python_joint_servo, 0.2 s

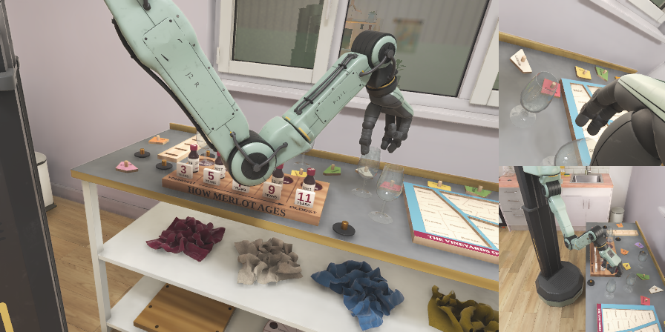R joints 15 30 109 8 -102 -9, 677 -108 204, -1 0 -100, 100 -3 -1, 70, tips 19 12 148, 31 101 150, 8 101 149, -13 49 79. Torso joints 585. Base. Camera -35 -565 436, 53 76 -38, 84 -54 8
arm.servo_j([0.254, 0.518, 1.898, 0.135, -1.786, -0.150])
arm.gripper.move(0.070)
arm.move_thumb(0.019, 0.012, 0.148)
arm.move_index(0.031, 0.101, 0.150)
arm.move_middle(0.008, 0.101, 0.149)
arm.move_ring(-0.013, 0.049, 0.079)
torso.move(0.585)
base.move(0.000, 0.000, 0.000)

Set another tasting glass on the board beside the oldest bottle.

arm.servo_j([0.292, 0.575, 1.781, 0.152, -1.717, -0.179])
arm.move_middle(0.008, 0.100, 0.149)
